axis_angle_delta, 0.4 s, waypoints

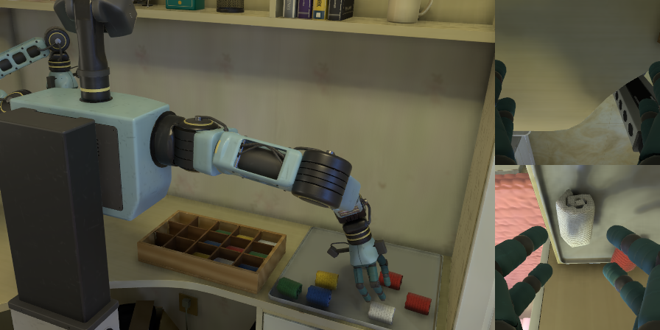R 289 -612 91, -2 -41 -91, 100 -4 0, 47, tips 19 -32 131, 19 32 131, -19 32 131, -19 -31 131. L 311 340 394, 0 0 -100, 0 -100 0, 112, tips 19 66 131, 19 -66 131, -19 -66 131, -19 66 131. Base. Camera -772 -703 808, 86 36 -37, 40 -92 3

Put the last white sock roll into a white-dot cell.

right position: -0.1 -3.4 -4.0; rotation: -0.96 -0.27 0.04 0.7; thumb: 0.0 -0.1 0.0; index: 0.0 0.1 0.0; middle: 0.0 0.0 0.0; ring: 0.0 0.0 0.0
left position: 0.0 0.0 0.0; rotation: -1.00 0.06 -0.05 0.1
base: 0.0 0.0 0.0
